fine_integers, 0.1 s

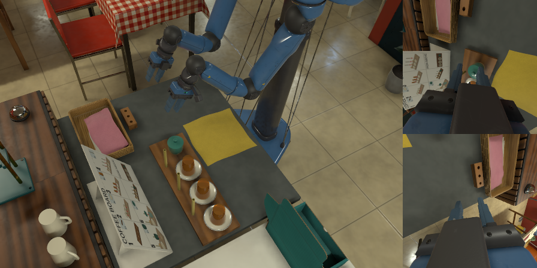R 577 -59 999, 47 1 -88, 88 0 47, 37. L 576 138 999, 47 0 -88, -88 0 -47, 35. Base. Camera 949 1028 2130, -30 -51 -81, -88 47 3
57711,-5857,99922,19526,19505,4906,3748,57613,13752,99939,-19427,19471,-4879,3498,0,0,0

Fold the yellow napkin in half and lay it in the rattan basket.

54836,-2770,98998,19616,19607,4722,3747,54734,16842,99014,-19557,19568,-4796,3898,1,-18,-3
